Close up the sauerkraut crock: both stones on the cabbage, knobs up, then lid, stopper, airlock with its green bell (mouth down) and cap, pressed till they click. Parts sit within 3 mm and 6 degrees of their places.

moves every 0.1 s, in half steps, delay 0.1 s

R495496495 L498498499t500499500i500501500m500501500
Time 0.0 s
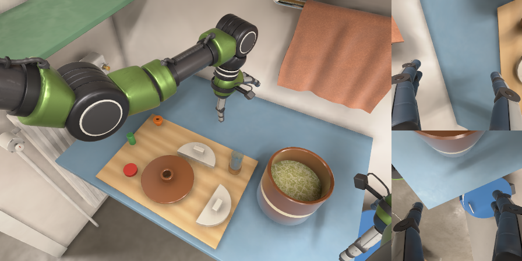C552 R586636288500600500577500564126t500425646i512574647m488574647e537550247 L528633384537588531433548444126t500575645i512426647m488426647e453570320

R505504488508500498500 L487502489499494502500t500491500i500509500m500509500
R520520476517502495500 L468508473497486503500t500488500i500512500m500512500
R535532462529504492500 L449516458493476506500t500489500i500511500m500511500
R543538451536506488500 L434522445491468506500t500489500i500511500m500511500
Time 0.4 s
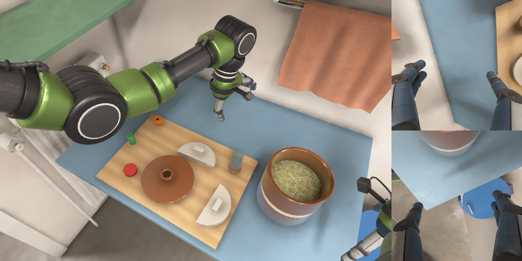C552 R588638287501600505577496564126t500425646i512574647m488574647e537552245 L526634382534589531434546440112t500565646i512436647m488436647e452572319

R547536444542508487500 L431524442491460505500t500489500i500511500m500511500
R546532440546508486500 L431528442492456500500t500489500i500511500m500511500
R546530438546508486500 L434532445493454498500t500489500i500511500m500511500
R548528438543506484500 L437534449491456498500t500489500i500511500m500511500
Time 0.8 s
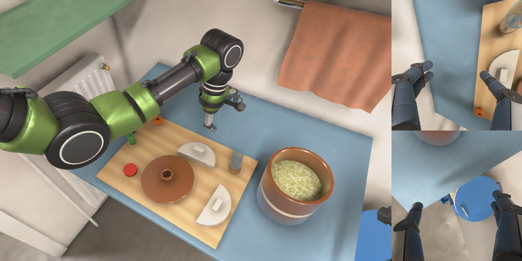C552 R597644278509595529579475557126t500425646i512574647m488574647e533568228 L514639372525591534450542424082t500550646i512451647m488451647e442581311

R545526443536506486500 L438538452487456499500t500489500i500511500m500511500
R539522452528504488500 L441542456484456502500t500489500i500511500m500511500
R526516466 L443548457481460505500t500489500i500512500m500512500
R515508479509502495500 L446552461477464508500t500488500i500512500m500512500
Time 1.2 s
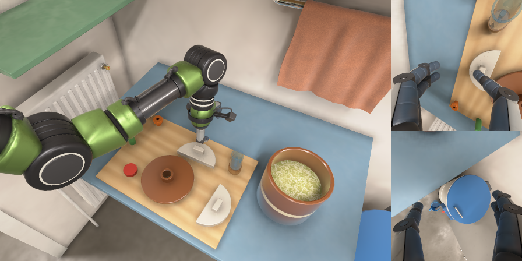C552 R603648271515589544578462550126t500425646i512574647m488574647e531572221 L506644366518593533467537413059t500538646i512463647m488463647e437585307

L454554469476472512500t500498500i500501500m500501500
L468548480477482514500t500489497i500509498m500509498
L480536489483490513500t500495500i500505500m500505500
L490520494490496509500t500489497i500508498m500508498
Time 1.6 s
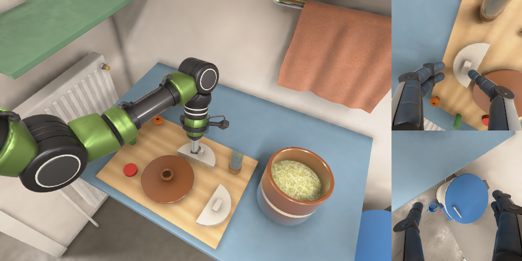C552 R605649269516587546578460548126t500425646i512574647m488574647e532573219 L499653361507597522479523405036t500526645i512473646m488473646e435586307

Lt500479492i500517495m500517495
Lt500496499i500504499m500504499
Lt500508503i500496502m500496502
hold
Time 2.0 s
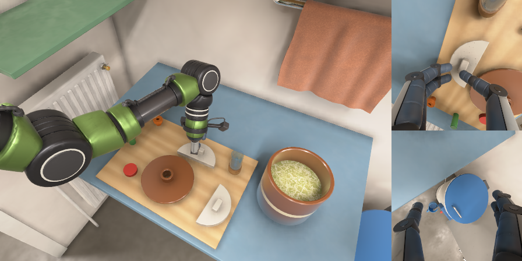C552 R605649269516587546578460548126t500425646i512574647m488574647e532573219 L499655360504598521479521404016t500516642i512482644m488482644e436585308

hold
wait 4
R496496499
R494496500
L498498499
